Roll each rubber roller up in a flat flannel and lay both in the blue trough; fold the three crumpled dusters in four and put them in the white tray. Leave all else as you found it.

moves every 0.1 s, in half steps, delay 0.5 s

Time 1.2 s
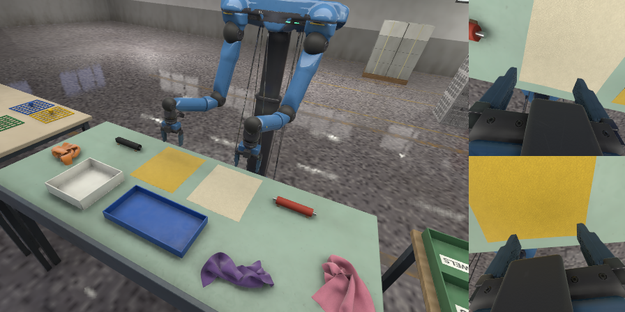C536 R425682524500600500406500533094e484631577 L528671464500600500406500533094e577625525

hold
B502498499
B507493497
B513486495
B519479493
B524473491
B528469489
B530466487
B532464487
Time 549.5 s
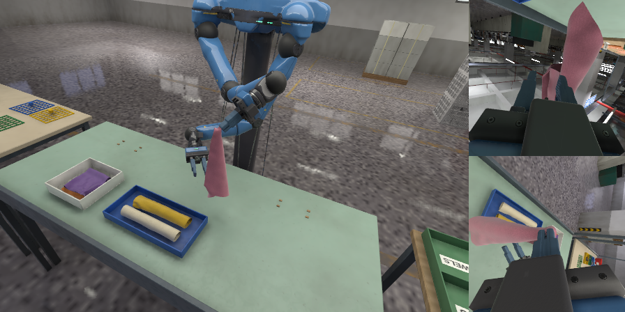C536 R496592413429557459444419483002e504592501 L477655428528525407596500529034e534628511

hold
hold
hold
hold
hold
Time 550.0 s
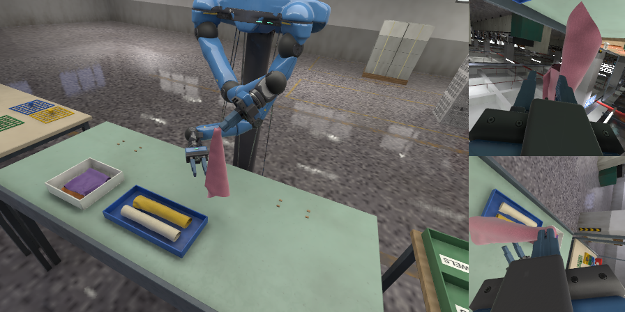C536 R496592413429557459444419483002e503592501 L477655428528525407596500529034e534628511

hold
hold
hold
hold
hold
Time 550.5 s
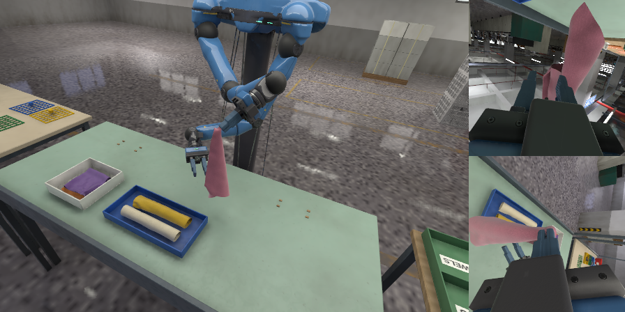C536 R496592413429557459444419483002e503592501 L477655428528525407596500529034e534628511

hold
hold
hold
hold
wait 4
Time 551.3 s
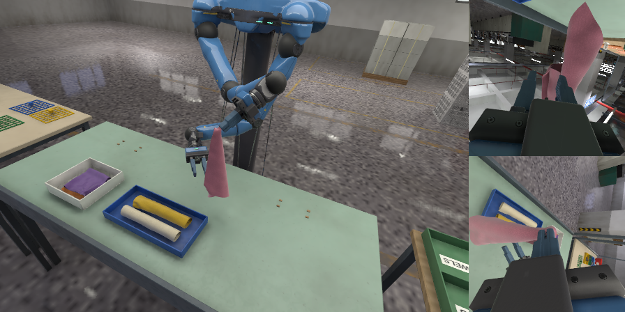C536 R496592413429557459444419483002e504592501 L477655428528525407596500529034e534628511

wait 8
L504492486497496499500
L507484470495494497497
R500500500 L510478461493494498500
L510476459493492498500
L511474456493492498500
L511476456492492496500
L510480459492494496500
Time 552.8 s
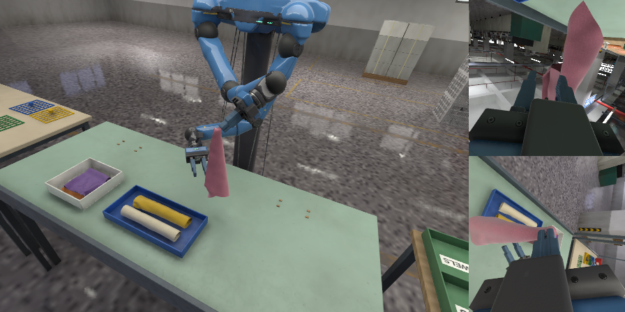C536 R496592413429557459444419483002e503592501 L477655428529524407596500529034e533628511

L512486465493496498500
L512494471496496499500
L510498474496496499497
L511498475495498497500
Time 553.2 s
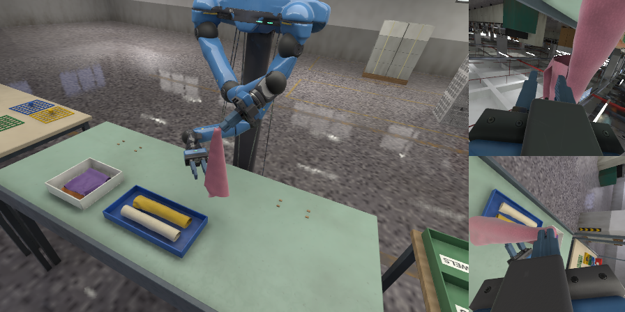C536 R496592413429557459444419483002e503592501 L479649418535519408593500536031e530626506

L512500477497498497500
L510500480497498499500
L509498482497498499500
L508500485497498499500
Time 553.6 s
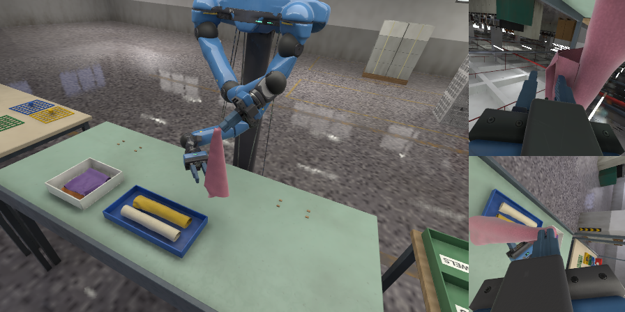C536 R496592413429557459444419483002e503592501 L482646410539514409592500539031e527623502

L506500487
hold
hold
hold
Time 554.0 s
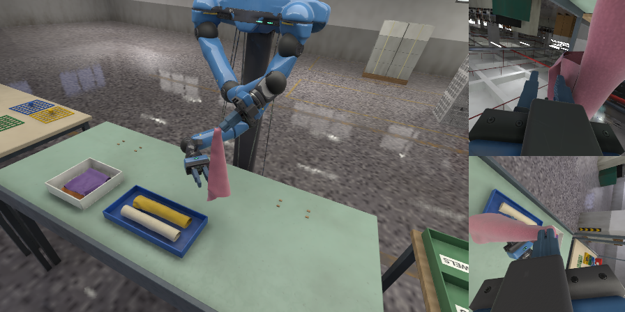C536 R496592413429557459444419483002e504592501 L484646404541510409591500541028e526622499

hold
hold
hold
hold
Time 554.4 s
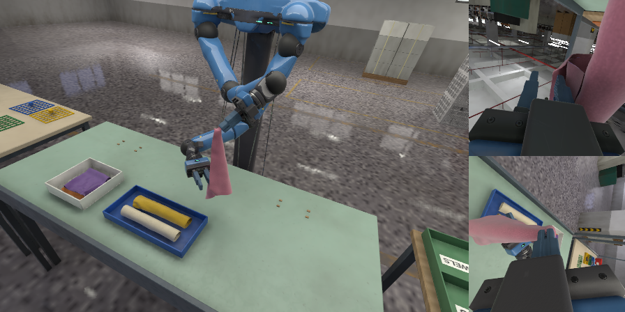C536 R496592413429557459444419483002e504592501 L486646401542509410591500542028e525621497

hold
hold
hold
L500498500
